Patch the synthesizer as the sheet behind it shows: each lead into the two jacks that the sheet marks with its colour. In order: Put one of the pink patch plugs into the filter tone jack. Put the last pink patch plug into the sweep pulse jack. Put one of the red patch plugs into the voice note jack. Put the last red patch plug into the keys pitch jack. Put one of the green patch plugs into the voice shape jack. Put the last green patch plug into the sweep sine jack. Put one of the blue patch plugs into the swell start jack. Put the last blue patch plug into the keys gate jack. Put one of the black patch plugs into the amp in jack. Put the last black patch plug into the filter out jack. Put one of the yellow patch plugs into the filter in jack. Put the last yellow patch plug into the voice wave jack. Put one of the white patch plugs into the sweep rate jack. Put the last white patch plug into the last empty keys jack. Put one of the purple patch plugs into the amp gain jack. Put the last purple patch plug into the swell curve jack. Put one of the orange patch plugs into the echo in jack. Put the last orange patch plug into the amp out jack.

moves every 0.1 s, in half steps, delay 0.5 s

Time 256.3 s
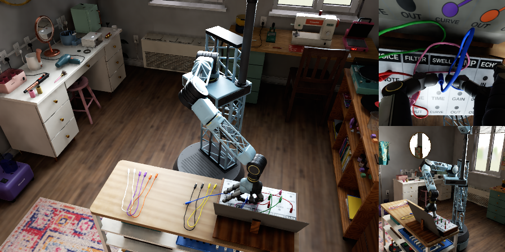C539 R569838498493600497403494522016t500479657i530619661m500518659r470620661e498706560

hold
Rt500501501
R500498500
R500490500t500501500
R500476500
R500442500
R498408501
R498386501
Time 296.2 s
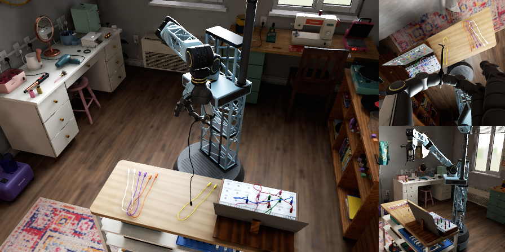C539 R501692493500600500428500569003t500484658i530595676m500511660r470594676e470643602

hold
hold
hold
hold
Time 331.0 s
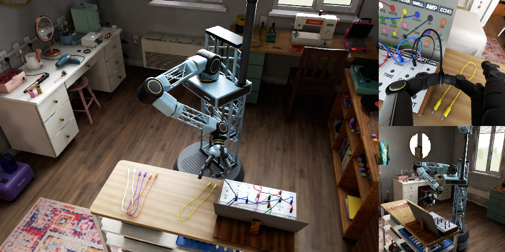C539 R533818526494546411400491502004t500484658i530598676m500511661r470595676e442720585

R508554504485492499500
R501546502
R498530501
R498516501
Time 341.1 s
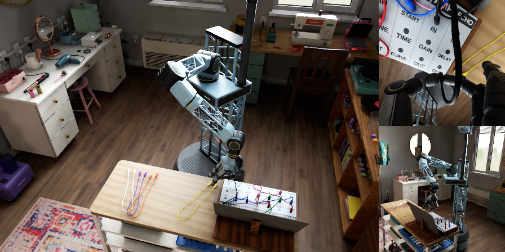C539 R548825531494600499401494485005t500483657i530598675m500512660r470602674e470686574

R628498465496504499500
R624504466
R601520473
R573538478
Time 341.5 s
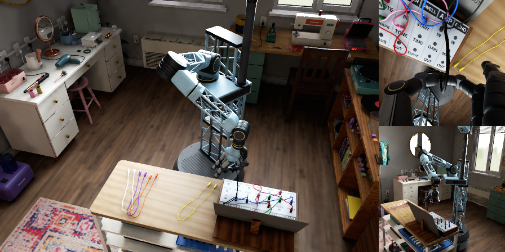C539 R554809529494600498401493487005t500483657i530598675m500512660r470602674e473677577

R540560488
R516574496
R500578500t500520487m500469477
R496570501
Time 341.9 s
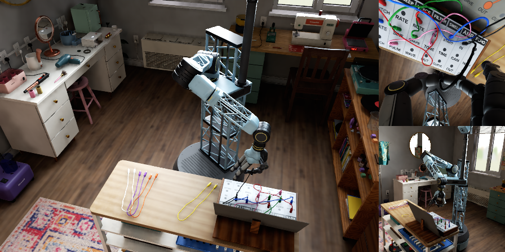C539 R579808522494600496401493490005t500483657i530598675m500512660r470602674e493682568

R498548501
R500524500
R499508503
R499502503
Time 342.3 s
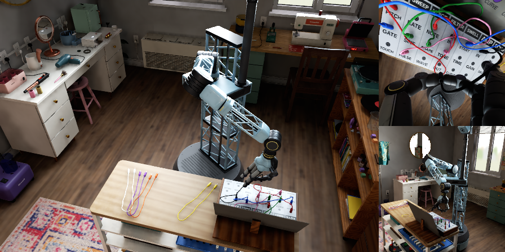C539 R590820519493600496401493490005t500483657i530598675m500512660r470602674e504692562

hold
hold
hold
R501502502
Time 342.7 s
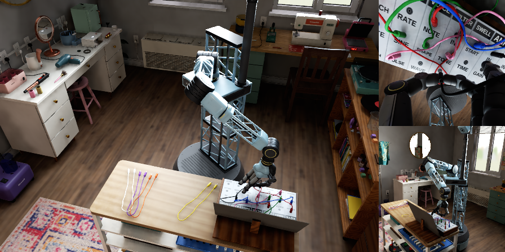C539 R590831519494600496401493490005t500483657i530598675m500512660r470602674e505698560

R499506503
R499512504
R499514504
R501514504
R501510502
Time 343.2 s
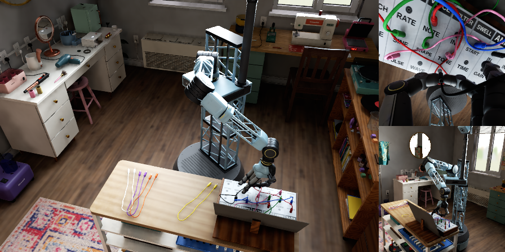C539 R590831519494600496401493490005t500483657i530598675m500512660r470602674e505698560

R498506501
R498504501
hold
hold
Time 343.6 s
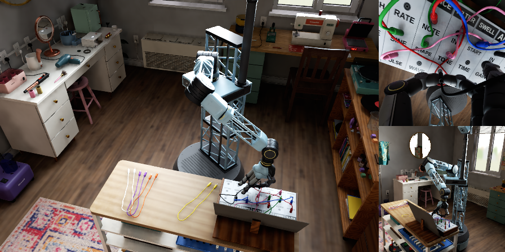C539 R590833520494600496401493490005t500483657i530598675m500512660r470602674e506700560

hold
R500506500
R500510500
R500514500
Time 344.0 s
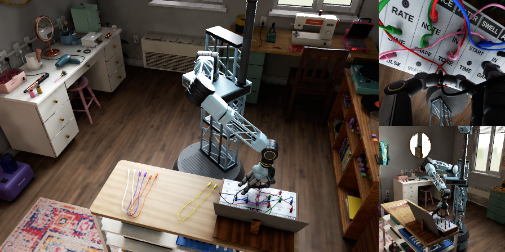C539 R590835520494600496401494490005t500483657i530598675m500512660r470602674e506701560

R500514500
R498516501
R501518502
R500520500
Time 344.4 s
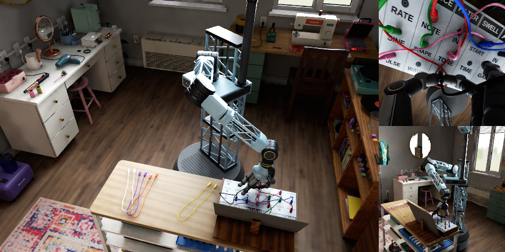C539 R590835520494600496401494490005t500483657i530598675m500512660r470602674e506701560

R500522500
hold
R498520501500502500500
R498514501
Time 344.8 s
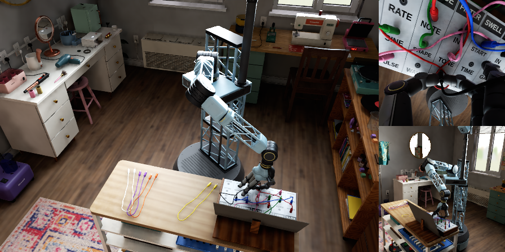C539 R590837520494600496401494490005t500483657i530598675m500512660r470602674e506702559

R498506501
R498502501
R496500501m500469478r500506497
Rt500514492i500507496m500477485r500509494
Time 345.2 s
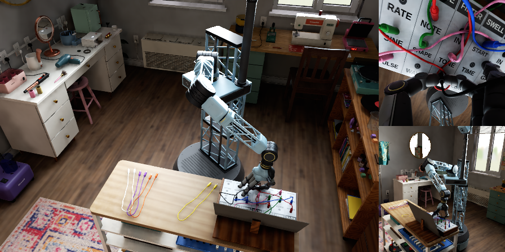C539 R590838520494600495401494490006t500484656i530598675m500513659r470602674e507703559

Rt500503498i500515491m500494496r500514490
Rt500495501i500523485m500507501r500518486
R498502501t500494501i500519486m500509501r500515488
Rt500494501i500512490m500509501
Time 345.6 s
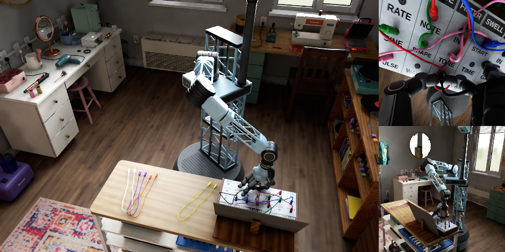C539 R590838520494600495401494491005t500483657i530598675m500512659r470603674e506703559

Rt500495501i500506495
Rt500498500m500501500r500501499
Rt500501500
Rt500501500
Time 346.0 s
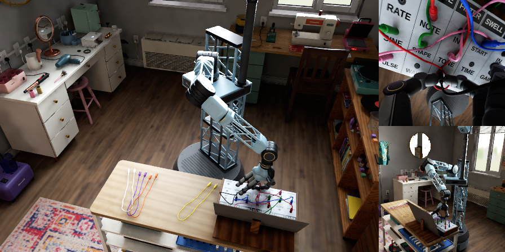C539 R590838520494600495401494491014t500480657i530619662m500517660r470621660e506703559

hold
hold
R500490500t500499500m500501500
R500474500
R500438500
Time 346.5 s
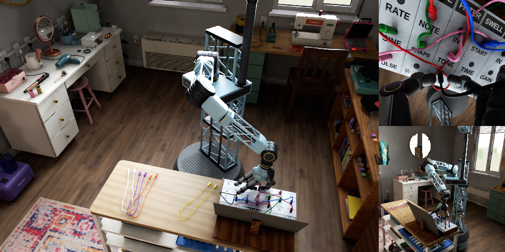C539 R590838520494600495401494491021t500477658i530625657m500521660r470625657e506703559

R498406501
R496384501
R489382504500502500500e469432526
R461406510503512501500
R429438521503524501500
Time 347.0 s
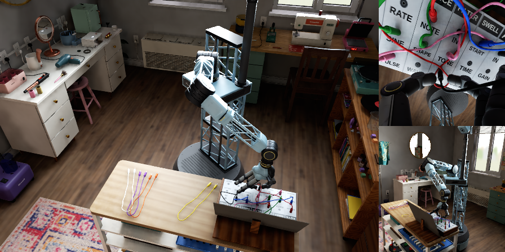C539 R590832520494600495401494491022t500476658i530625657m500522660r470625657e505698560

R399470527502538499500
R380490532504548499500
R370500534504554499500
R368502534502554499500
